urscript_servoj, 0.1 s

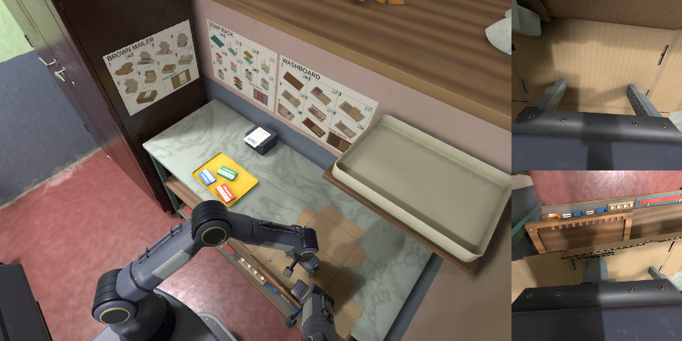R joints -8 36 -10 114 -7 19 5, 462 -156 828, 20 20 -96, -3 98 20, 0. L joints -29 69 1 65 -24 56 43, 544 -78 815, 5 0 -100, 1 100 0, 100. Torso joints 484. Base. Camera 180 -199 1845, 44 41 -80, 69 -73 0
servoj([-0.1422, 0.6289, -0.1702, 1.9835, -0.1215, 0.3350, 0.0831]) # right
rq_move(255) # right
servoj([-0.5015, 1.1986, 0.0129, 1.1365, -0.4160, 0.9779, 0.7571]) # left
rq_move(24) # left
set_torso([0.484])
set_base([0.000, 0.000, 0.0000])

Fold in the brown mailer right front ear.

servoj([-0.1147, 0.6176, -0.1598, 1.9617, -0.1266, 0.3355, 0.0593]) # right
servoj([-0.4999, 1.2148, 0.0065, 1.1421, -0.4223, 0.9536, 0.7622]) # left
rq_move(23) # left
